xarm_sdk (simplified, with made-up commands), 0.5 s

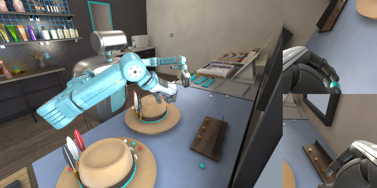R 562 -260 1062, -14 40 -91, 94 34 0, 9, tips 16 30 124, 16 64 125, 7 44 74. L 593 344 894, 1 1 -100, -68 74 0, 9, tips 15 -34 124, 24 -58 125, 6 -59 126. Base. Camera 666 -708 1320, -38 82 -44, 92 39 -6
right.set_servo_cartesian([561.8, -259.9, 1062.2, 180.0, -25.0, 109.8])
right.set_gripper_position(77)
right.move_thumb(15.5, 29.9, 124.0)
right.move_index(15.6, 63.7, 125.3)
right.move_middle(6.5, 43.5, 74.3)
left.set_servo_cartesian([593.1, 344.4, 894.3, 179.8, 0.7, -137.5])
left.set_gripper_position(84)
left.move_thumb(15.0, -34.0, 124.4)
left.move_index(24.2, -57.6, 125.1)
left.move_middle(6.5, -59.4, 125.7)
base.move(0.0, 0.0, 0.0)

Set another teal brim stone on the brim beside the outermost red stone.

right.set_servo_cartesian([561.8, -259.6, 1062.1, 180.0, -25.0, 109.8])
right.set_gripper_position(82)
right.move_thumb(15.3, 30.4, 124.0)
right.move_index(15.5, 63.5, 125.3)
right.move_middle(6.5, 43.6, 74.5)
left.set_servo_cartesian([521.0, 256.8, 914.8, 180.1, 0.1, -170.8])
left.set_gripper_position(0)
left.move_thumb(15.3, -47.8, 120.2)
left.move_index(22.9, -52.6, 123.3)
left.move_middle(6.3, -51.4, 122.6)
base.move(0.0, -0.1, 0.0)
